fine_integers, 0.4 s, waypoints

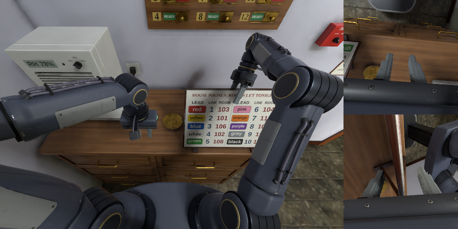R 483 -273 328, -45 26 -85, -88 0 47, 61. L 312 104 310, 0 0 -100, 0 100 0, 29. Base. Head 0 52. Camera 48 0 773, 61 0 -79, 0 -100 0
48303,-27301,32849,19630,-21046,-7785,6081,31178,10379,31045,16,-31387,-13,2871,0,0,0,10,9092

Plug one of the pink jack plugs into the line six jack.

49931,-27301,36472,20618,-22616,-6135,6081,31161,10374,31055,16,-31372,-30,2871,-1,-2,1,10,9088
